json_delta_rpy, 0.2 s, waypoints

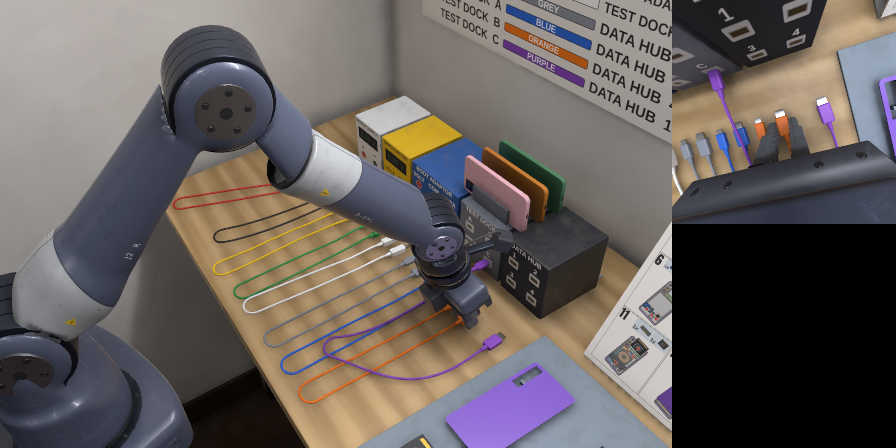R 543 -282 14, 27 -9 -96, -33 -95 0, 16. Camera -18 -600 771, 53 54 -66, 65 -75 -9

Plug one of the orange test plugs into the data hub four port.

{"arm": {"position": {"x": 0.4, "y": -0.1, "z": 13.7}, "rotation": {"roll": -0.1, "pitch": -0.2, "yaw": -0.1}, "grip": 0.00}}
